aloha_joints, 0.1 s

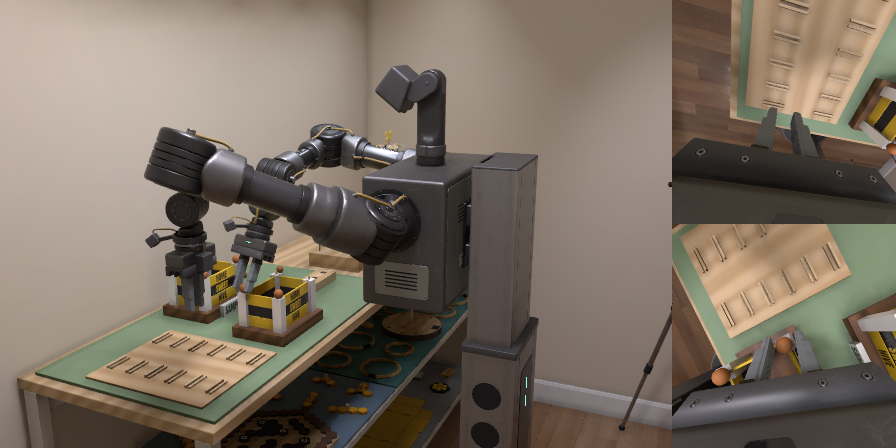R joints 101 6 -102 99 -54 1 -70, 504 73 141, 11 41 -91, 97 -26 0, 31. L joints 126 45 -123 121 -72 18 -19, 454 325 192, 0 0 -100, 0 -100 0, 21. Torso joints 689. Base. Camera -464 1445 727, 44 -86 -25, -89 -45 -2
[2.207, 0.784, -2.145, 2.106, -1.265, 0.321, -0.331, 0.19, 1.771, 0.111, -1.780, 1.734, -0.941, 0.018, -1.220, 0.28, 0.689, 0.000, 0.000, 0.000]

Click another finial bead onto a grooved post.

[2.209, 0.785, -2.144, 2.108, -1.266, 0.323, -0.331, 0.19, 1.800, 0.112, -1.776, 1.740, -0.942, 0.041, -1.204, 0.28, 0.688, 0.000, 0.000, 0.000]
